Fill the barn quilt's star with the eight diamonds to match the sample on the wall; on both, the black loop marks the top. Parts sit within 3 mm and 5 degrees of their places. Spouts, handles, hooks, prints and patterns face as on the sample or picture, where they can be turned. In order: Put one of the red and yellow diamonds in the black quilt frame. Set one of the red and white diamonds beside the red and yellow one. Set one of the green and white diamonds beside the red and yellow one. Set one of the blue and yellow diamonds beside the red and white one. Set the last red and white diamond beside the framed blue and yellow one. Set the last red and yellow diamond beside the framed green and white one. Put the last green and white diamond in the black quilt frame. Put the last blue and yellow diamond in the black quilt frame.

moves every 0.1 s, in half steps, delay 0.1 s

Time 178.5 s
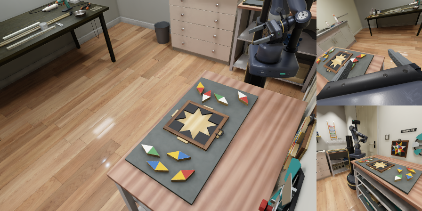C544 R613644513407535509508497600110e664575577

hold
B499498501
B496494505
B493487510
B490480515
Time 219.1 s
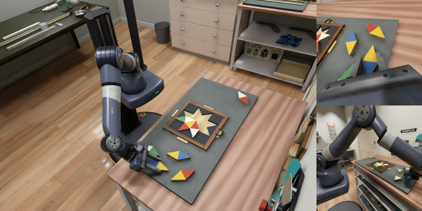C544 R486704367574567493492499400040e443611437

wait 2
R499488502
R502478501499500502500
R502466501496502502500
R504458505493502500500
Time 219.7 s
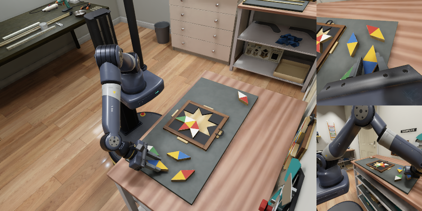C544 R486702367573568493492499400040e443610438

R513450512494506495500
R531450526494512491500
R555456544495522486500
R575466559498530483500
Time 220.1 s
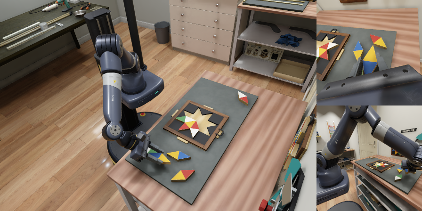C544 R491691371575564484485494401040e444602444

R588482569501534486500
R592492574503534490500
R592498574504530495500
R592502574503528500500
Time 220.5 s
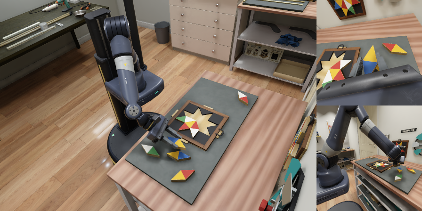C544 R507688384576557468463497407040e453591458

R593506575504524505500
R591510576507520508500
R589516572508518509500
R580522563508516509500
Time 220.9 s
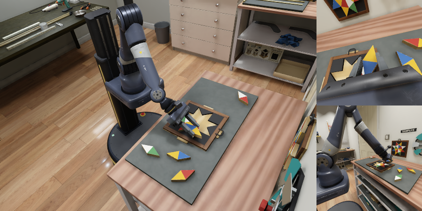C544 R530690402566561456445498416040e465586470

R562524551510510507500
R539520534508506506500
R518514516505504504500
R506510505
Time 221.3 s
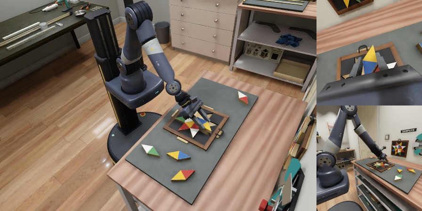C544 R542695412559567455439500420040e474586475

hold
hold
hold
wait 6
R497502500
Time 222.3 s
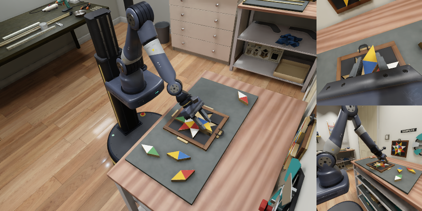C544 R542696412558568455439500421040e476587475

R497506500499498502500
R497508500497498500500
R497510500498498499500
R497510500
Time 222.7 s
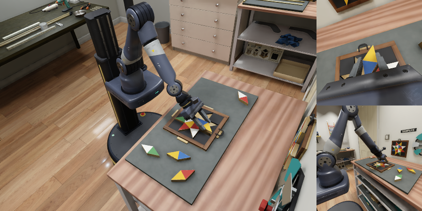C544 R542696412558568455440499420040e476587474

R496508502
R494508505
R492508507
R494508505
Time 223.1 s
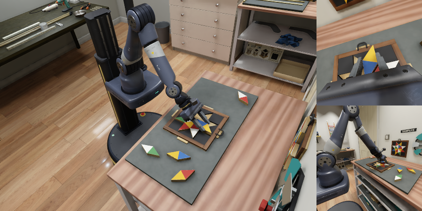C544 R541699412559567455440499420040e477588473

R495506504
R497506500
R500508497
R500508497
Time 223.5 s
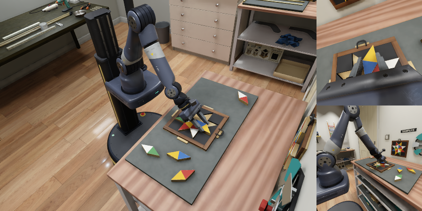C544 R540700413559567455440499420040e477589472

R500506497
R498504499
hold
hold
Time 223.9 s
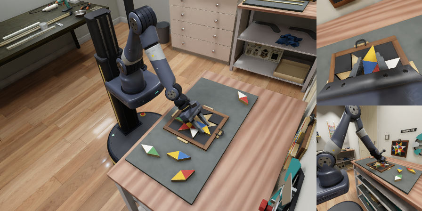C544 R541702412559567455440499420040e478590471

R498500499500500500514
hold
hold
hold
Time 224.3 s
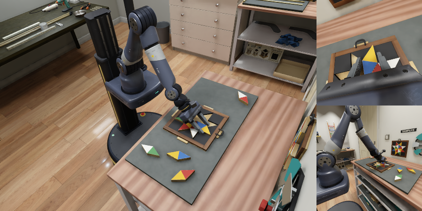C544 R541703412559567455440499420051e478590470

hold
R499494502
R499488502498500499500
R499480502497500498500
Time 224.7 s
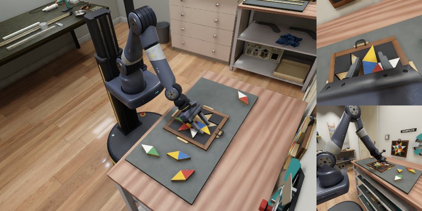C544 R541702412559567455440499420054e478590471

R502472501497500498503
R512466511
R526466522501500498500
R550474540506500502500
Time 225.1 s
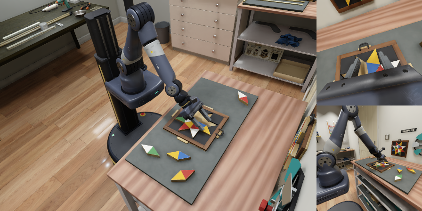C544 R542697413560566454440499420057e476587474

R572480557511502506500
R586488572511504508500
R592496577511508508500
R597502581508510509500
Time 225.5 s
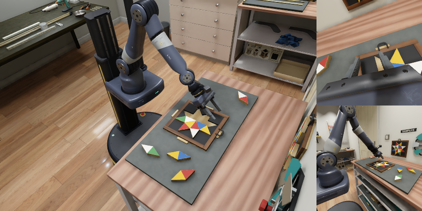C544 R559692427556571458438502421057e481586482

R599502582504514508500
R597502581501516506500
R600502580499518502500
R597506578497520498500
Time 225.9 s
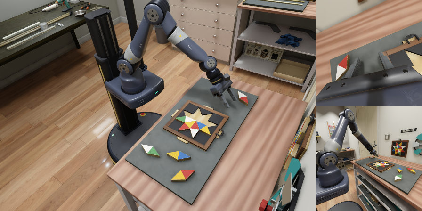C544 R578693442548575455431500427057e493590491

R590508573494522495500
R574508561494520495500
R550508543495514494500
R526508522496508495500
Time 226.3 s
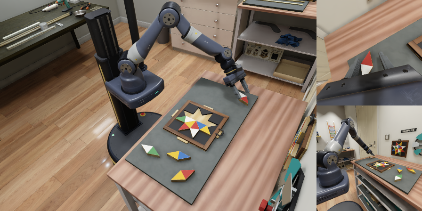C544 R598695459541572444420500440057e507599500

R510506510
R502502501
R498500499500500500500
hold
